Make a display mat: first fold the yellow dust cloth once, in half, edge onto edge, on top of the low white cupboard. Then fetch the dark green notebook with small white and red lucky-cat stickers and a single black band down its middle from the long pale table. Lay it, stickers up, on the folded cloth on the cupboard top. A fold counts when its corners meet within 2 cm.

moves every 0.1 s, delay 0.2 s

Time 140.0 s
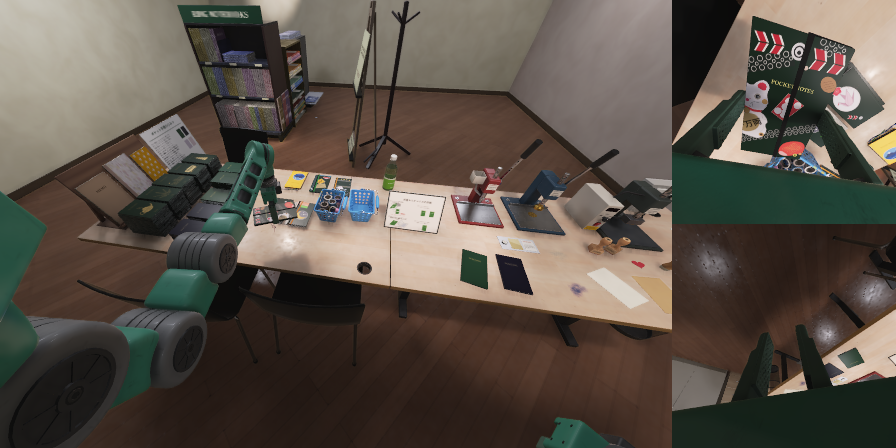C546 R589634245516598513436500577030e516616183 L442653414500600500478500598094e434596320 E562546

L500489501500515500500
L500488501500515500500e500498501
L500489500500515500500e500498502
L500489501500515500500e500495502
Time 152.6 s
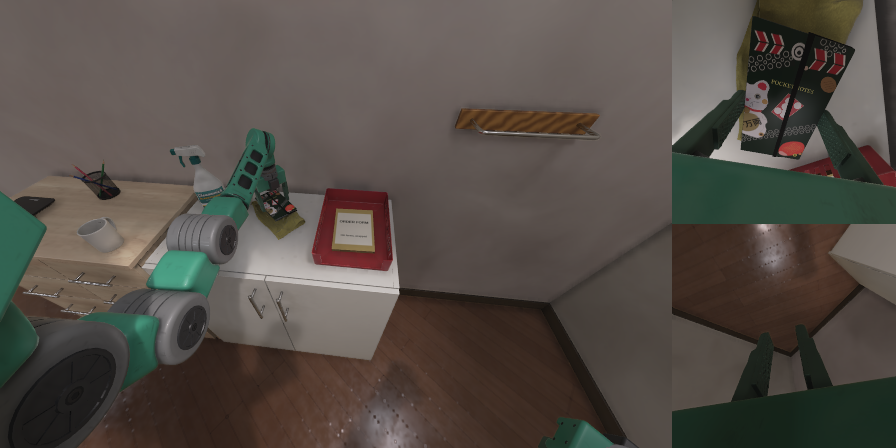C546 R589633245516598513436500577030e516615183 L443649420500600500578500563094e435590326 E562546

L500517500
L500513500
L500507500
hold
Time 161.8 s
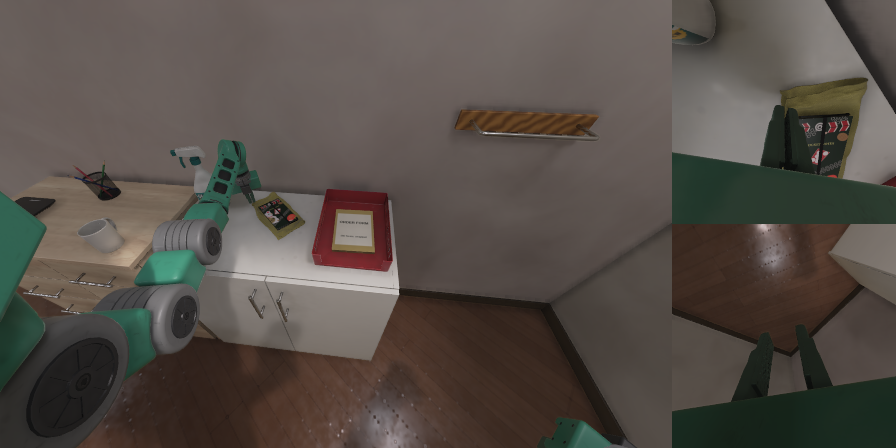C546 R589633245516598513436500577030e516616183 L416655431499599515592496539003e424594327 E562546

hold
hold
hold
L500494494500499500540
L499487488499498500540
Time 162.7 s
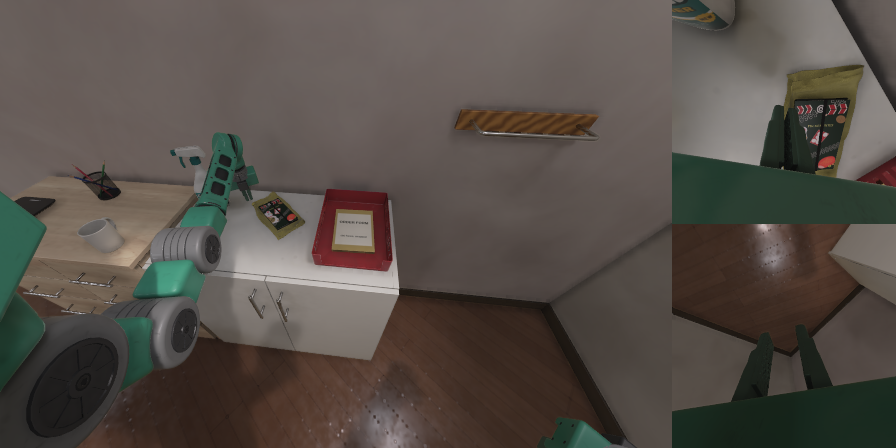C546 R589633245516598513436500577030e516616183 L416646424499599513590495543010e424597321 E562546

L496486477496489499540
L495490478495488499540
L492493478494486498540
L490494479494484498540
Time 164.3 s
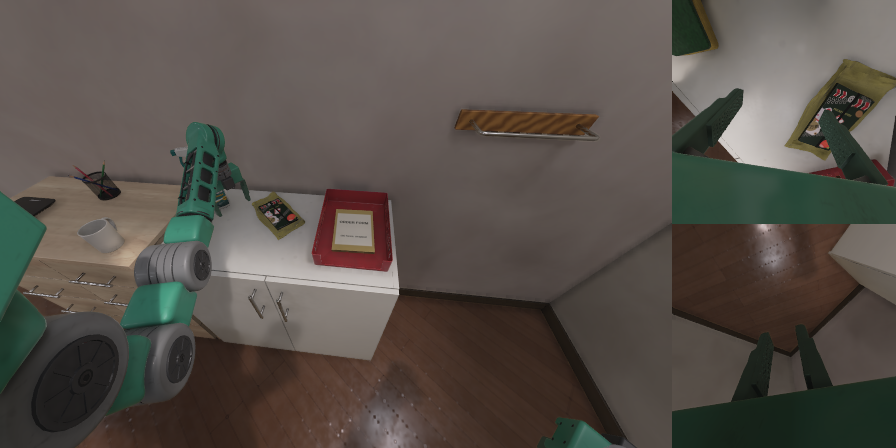C546 R589633245516598513436500577030e516616183 L410637405500600500567500574104e422597314 E562546

hold
hold
hold
hold
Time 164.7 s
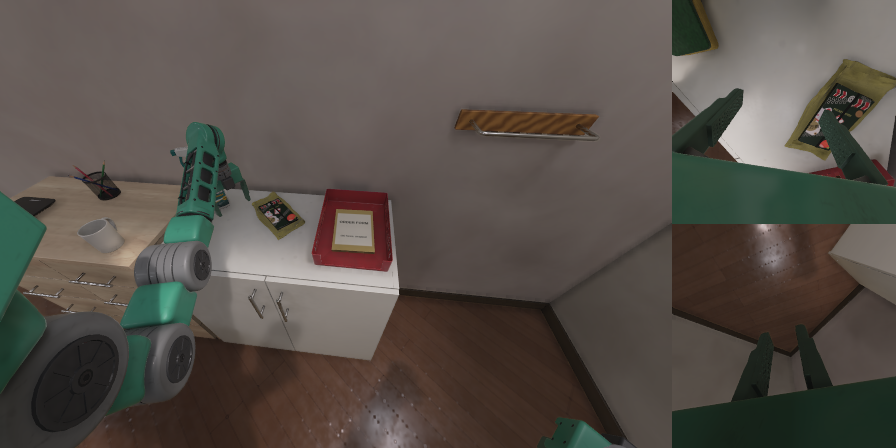C546 R589633245516598513436500577030e516616183 L410637405500600500567500574104e422597314 E562546

done
